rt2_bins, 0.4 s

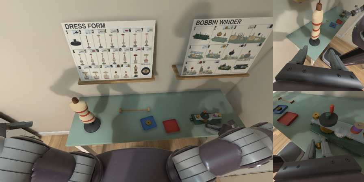R 305 -513 22, 58 55 -60, 68 -74 -1, 23. L 232 470 277, 42 -67 -61, -85 -53 0, 71. Base. Camera 17 -4 803, 63 -3 -77, -4 -100 0

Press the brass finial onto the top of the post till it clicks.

0 128 129 132 128 128 128 255 132 125 121 128 128 124 70 128 128 128
